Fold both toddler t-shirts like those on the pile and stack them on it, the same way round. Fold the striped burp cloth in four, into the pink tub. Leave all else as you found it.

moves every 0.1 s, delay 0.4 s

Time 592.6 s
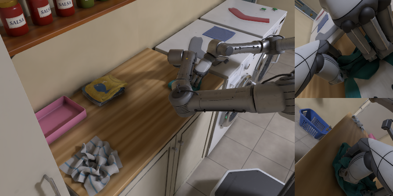C542 R568725528477597500438485423005t518544631i524565634m507567634r489566631e679683562 L547725544486598511437500422004t518455631i524434635m506435634r489436632e536672433

Rt503527486 Lt502476489i498520493m499509497
Rt503529486i498481493m499489496 Lt503473486i498522492m500511496
Rt503529485 Lt503471485i497522491m500511496r500501500
Rt503530485r500498499 Lt503471485
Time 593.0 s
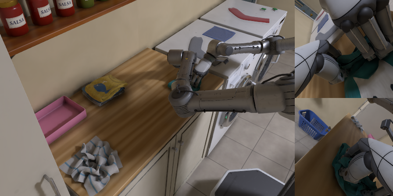C542 R568725528477597499438484423004t518545631i524564634m507566634r489564632e679683562 L547725544486598512437501422004t518454631i524433635m507435634r489438632e536672433

Rt503531484i497480492m500488495 Lt503470484i496522491m499512495
Rt503531484r500498499 Lt503470484i497523491r500501500
Rt503531484r500498500 Lt503470484
Rt504531484 Lt503470484
Rt504531484 Lt503470484r500501500
Rt504531483i499479491 Lt503470484
Rt504531483r500498499 Lt503470484
Rt504531483 Lt503470484m500513495
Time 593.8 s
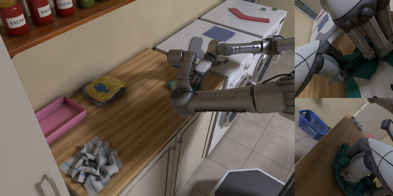C542 R568725527477597499438484423004t518544632i523564635m507565635r489562632e679683562 L547725544486598512438501422003t518454632i527435636m506436635r489441632e536672433

Rt504531484 Lt503470484
Rt504531484 Lt503470484
R501501498t504532484m499487495 L499502498t504469483i494523490
R500499498t504532484 L499499497t504469483
R500496498501500499500t504532484r500498500 L498496497t504469483
R500494497t504532483r500497500 L498494497t503469484
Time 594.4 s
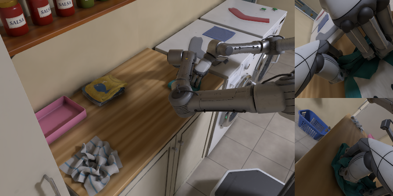C542 R567725527477597499438484423004t518544632i527563635m507565635r489561632e679683562 L547725544486598512438501422003t518454632i528435636m507436636r489442632e536672433

R500493497501500499500t504532482m499486494 L499493497t503470484
R499492497502500499500t504532483 L500492497t504469483r500501500
R499492497t504532483 L500492498t504469483i497524490
R500493497501500499500t504532483 L500492498t504469483
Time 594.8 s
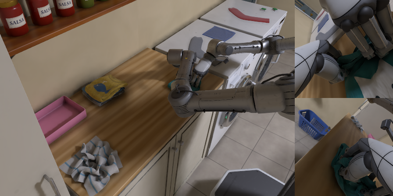C542 R567724527477597499438485423003t518545633i527563635m507566636r489561632e678683562 L546724544486598511438500422002t518454632i525435636m507436635r489442632e535671432

R500493498501500499500t504532483 L500493498t504469483
R500493498501500499500t504532483 L499493498t504469483m499513494
R499492498501500499500t504532483 L499492498t504469483
R499492498501500499500t504532483 L500492498t504469483
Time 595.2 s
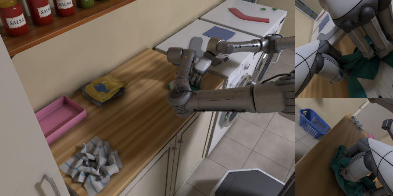C542 R567721526479598501438487423003t518545633i528563635m507566636r489560632e677682563 L546721543486598511438500422002t518454632i525435636m507436636r489442632e534670432

R499493498501500499500t504532483 L500493497t504469483
R500493497501500499500t504532483 L500493497t504469483
R500493497t504532483 L500493498t504469483
R500495498501499500500t504532483 Lt504469483
